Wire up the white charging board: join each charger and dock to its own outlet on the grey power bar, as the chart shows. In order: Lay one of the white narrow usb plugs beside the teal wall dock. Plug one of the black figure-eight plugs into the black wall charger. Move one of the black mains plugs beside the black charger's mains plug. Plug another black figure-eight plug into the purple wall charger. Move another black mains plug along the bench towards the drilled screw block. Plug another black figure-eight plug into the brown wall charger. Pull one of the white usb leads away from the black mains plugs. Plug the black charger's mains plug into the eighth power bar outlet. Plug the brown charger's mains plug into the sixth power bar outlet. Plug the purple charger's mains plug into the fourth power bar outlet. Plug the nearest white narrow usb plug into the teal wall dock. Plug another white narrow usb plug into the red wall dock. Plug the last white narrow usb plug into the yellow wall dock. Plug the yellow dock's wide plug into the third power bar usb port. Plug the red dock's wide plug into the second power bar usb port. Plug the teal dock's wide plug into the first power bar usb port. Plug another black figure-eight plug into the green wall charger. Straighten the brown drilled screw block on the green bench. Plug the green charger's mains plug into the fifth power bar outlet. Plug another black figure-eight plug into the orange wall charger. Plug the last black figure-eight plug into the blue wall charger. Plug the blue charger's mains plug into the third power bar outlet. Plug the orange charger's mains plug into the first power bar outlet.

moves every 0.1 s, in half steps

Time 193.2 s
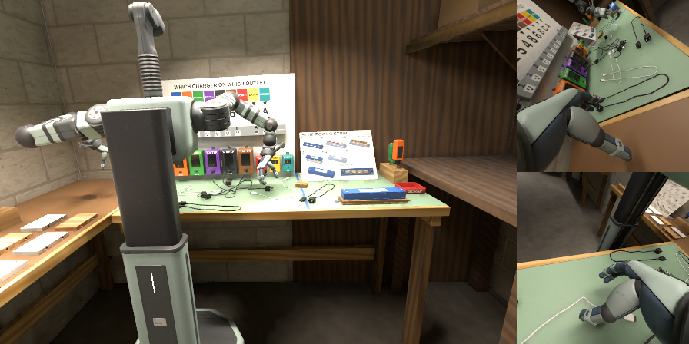C515 R513592545538590477417522448061t513502604i520576605m506577605r492534556e469500568 L317573569500600500407500463081t513510603i518411604m503410605r489410602e282525502

R494500502497530478500
R494500502497530478500
R492502502497530478500
R490502503499530478500
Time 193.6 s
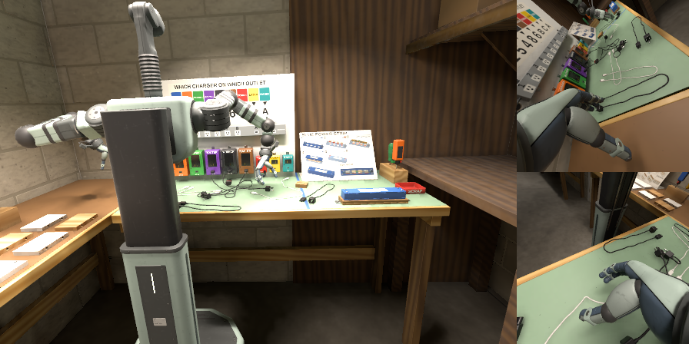C515 R511592546545582465412534466061t513502604i520576605m506577605r492534556e467499568 L317573569500600500407500463081t513510603i518411604m503410605r489410602e282525502

R488502505499530476500
R488500505499530476500
R488502503499530478500
R488504503499530478500
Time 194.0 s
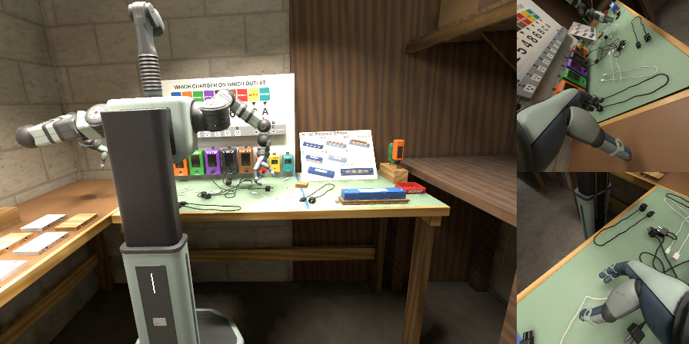C515 R509592546550575456414547482061t513502604i520576605m506577605r492534556e464497568 L317573569500600500407500463081t513510603i518411604m503410605r489410602e282525502

R486504505499530478500
R484502505499532478500
R484502505501532478500
R484504503501530478500
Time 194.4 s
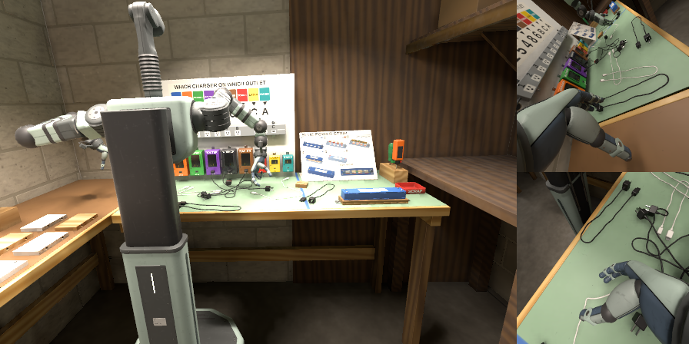C515 R505592548549565443422562503061t513502604i520576605m506577605r492534556e461496568 L317573569500600500407500463081t513510603i518411604m503410605r489410602e282525502

R482506503501530478500
R480506503501530480500
R480506505501532478500
R480506505503532478500
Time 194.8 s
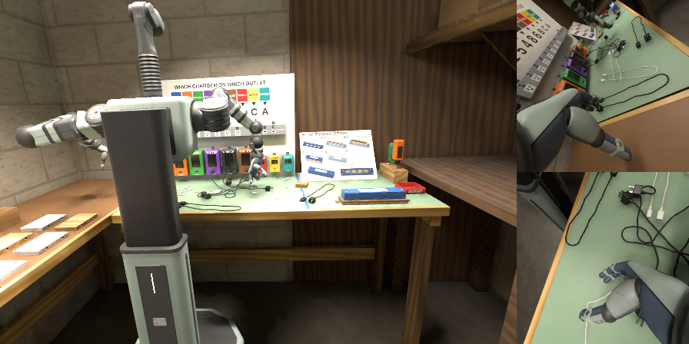C515 R500593549545558432435574520061t513502604i520576605m506577605r492534556e458495568 L317573569500600500407500463081t513510603i518411604m503410605r489410602e282525502

R480506505503532478500
R480506503503530480500
R480506503503530480500
R478506503503530478500e492486494
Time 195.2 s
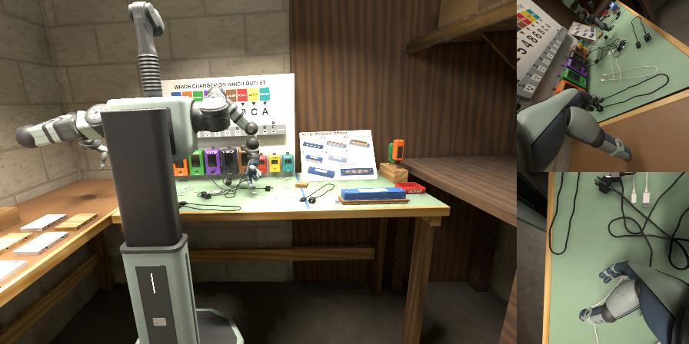C515 R496594549538553424453582534061t513502604i520576605m506577605r492534556e454494567 L317573569500600500407500463081t513510603i518411604m503410605r489410602e282525502

R476508505503532478500e500480494
R476508503503532480500e502482496
R478508503505530480500e496490496
R478508503505530480500e496490496
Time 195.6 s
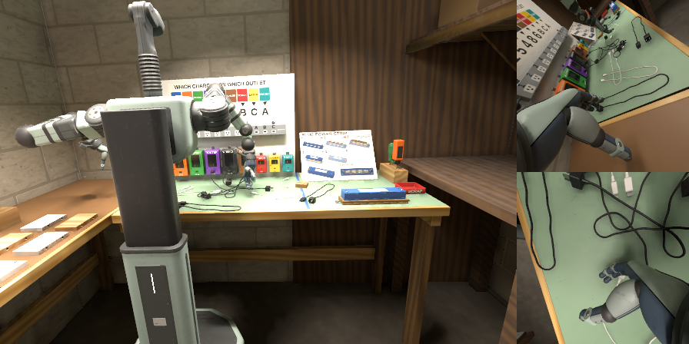C515 R490596551528550418475586544061t513502604i520576605m506577605r492534556e454491566 L317573569500600500407500463081t513510603i518411604m503410605r489410602e282525502

R476510503505530480500e500488496
R476510501505532478500e506486496
R476510501507532480500e506488496
R476508501507532480500e498492496
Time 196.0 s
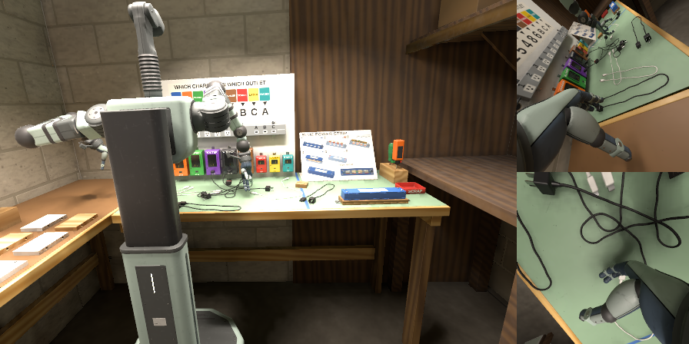C515 R484598551516550415500586551061t513502604i520576605m506577605r492534556e454488565 L317573569500600500407500463081t513510603i518411604m503410605r489410602e282525502

R478508501505530480500e492498498
R478510501505532480500e496498500
R476510501507532482500e504496500
R476510501507532482500e498496498
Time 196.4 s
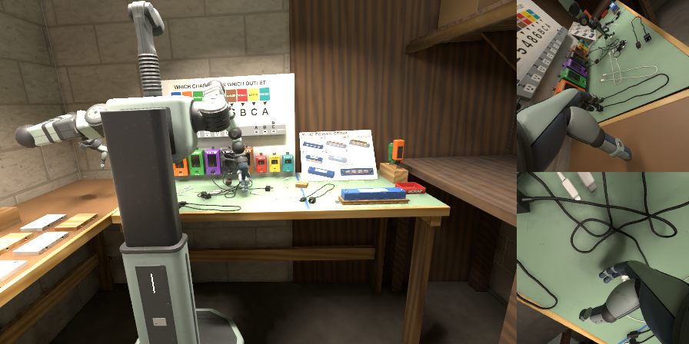C515 R479600552503552415524583551061t513502604i520576605m506577605r492534556e454487565 L317573569500600500407500463081t513510603i518411604m503410605r489410602e282525502

R476510501507532480500e490502499
R476510499507528482500
R484506499505518488500
hold
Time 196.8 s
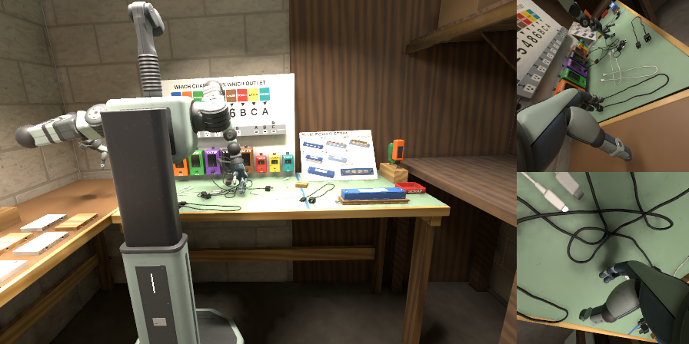C515 R474602553495556417541577549061t513502604i520576605m506577605r492534556e452487564 L317573569500600500407500463081t513510603i518411604m503410605r489410602e282525502

hold
hold
hold
R490504499504512492500e508502502
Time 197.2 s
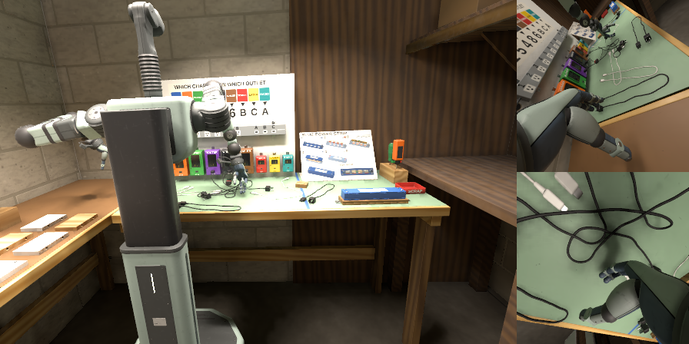C515 R474602552495556417542577549061t513502604i520576605m506577605r492534556e452487564 L317573569500600500407500463081t513510603i518411604m503410605r489410602e282525502

R478508499505526484500e508500502
R472508499507532482500
R474510497509532482500
R474508497509532480500e496504500
